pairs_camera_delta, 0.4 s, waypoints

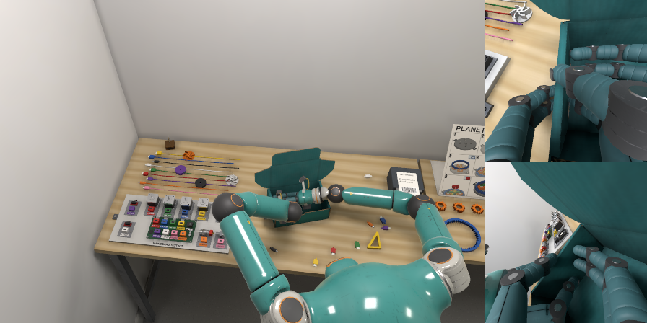R 130 154 1626, -95 14 27, 26 -6 96, 24, tips 0 -22 146, 12 19 147, -12 19 147. L 122 204 1634, -19 14 97, 98 -7 20, 5, tips 0 9 144, 12 -13 146, -12 -12 146. Base. Camera 1406, -3 -65 -76

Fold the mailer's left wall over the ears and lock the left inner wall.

R: position x=+1 y=+7 z=+9 rotation rx=+0.2 ry=+0.8 rz=-0.8 grip=-16 thumb thumb_x=+0 thumb_y=+17 thumb_z=-6 index index_x=+0 index_y=-1 index_z=+0 middle middle_x=+0 middle_y=+0 middle_z=+0 | L: position x=+0 y=+2 z=+2 rotation rx=-0.3 ry=+0.2 rz=+0.0 grip=+6 thumb thumb_x=+0 thumb_y=+4 thumb_z=+0 index index_x=+0 index_y=-4 index_z=+0 middle middle_x=+0 middle_y=-4 middle_z=+1 | base forward=+0 left=+0 turn_left=+0.0
